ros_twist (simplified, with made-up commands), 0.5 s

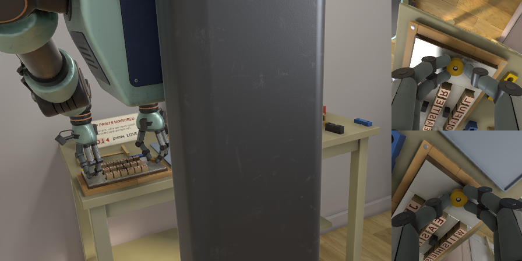R 624 -104 42, 0 1 -100, -75 -66 0, 16, tips 0 -17 145, 12 16 146, -12 17 146. L 625 94 42, 0 0 -100, 94 33 0, 16, tips 0 17 145, 12 -16 146, -12 -15 146. Base. Camera -489 233 479, 87 -38 -30, -42 -91 -7

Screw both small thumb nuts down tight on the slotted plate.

right_twist: {linear: {x: 0.000, y: -0.001, z: 0.000}, angular: {x: -0.01, y: 0.01, z: -0.46}}
right_gripper: {position: 0.001}
right_thumb: {thumb_x: 0.000, thumb_y: 0.002, thumb_z: 0.000}
right_index: {index_x: 0.000, index_y: 0.000, index_z: 0.000}
right_middle: {middle_x: 0.000, middle_y: -0.002, middle_z: 0.001}
left_twist: {linear: {x: 0.000, y: -0.002, z: 0.000}, angular: {x: -0.01, y: 0.01, z: -0.46}}
left_gripper: {position: 0.001}
left_thumb: {thumb_x: 0.000, thumb_y: 0.000, thumb_z: 0.000}
left_index: {index_x: 0.000, index_y: 0.000, index_z: 0.000}
left_middle: {middle_x: 0.000, middle_y: 0.000, middle_z: 0.000}
cmd_vel: {linear: {x: 0.000, y: 0.000}, angular: {z: 0.000}}
